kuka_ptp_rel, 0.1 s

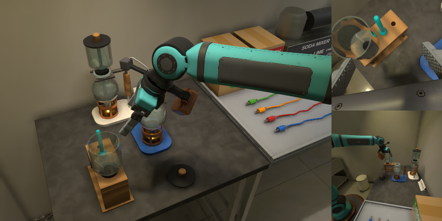R joints -20 -3 99 12 53 156, 683 271 276, 42 34 -84, 63 -77 1, 106. Camera 201 623 811, 53 -54 -66, -71 -70 0

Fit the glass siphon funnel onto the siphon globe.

PTP_REL {A1 -1.41, A2 0.36, A3 -0.14, A4 -0.67, A5 -0.41, A6 1.30}
